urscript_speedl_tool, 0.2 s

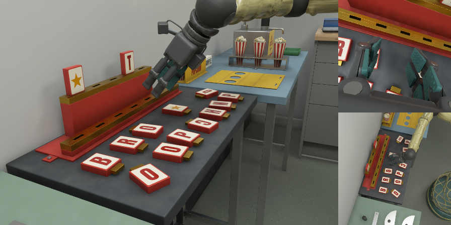R -28 201 743, -55 79 29, 47 0 88, 58. Camera 320, -1 35 94, 100 2 0

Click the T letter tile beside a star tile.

speedl(in_tool([-0.117, 0.129, -0.019, 0.01, -0.71, -0.01]), a=5)
rq_move(123)
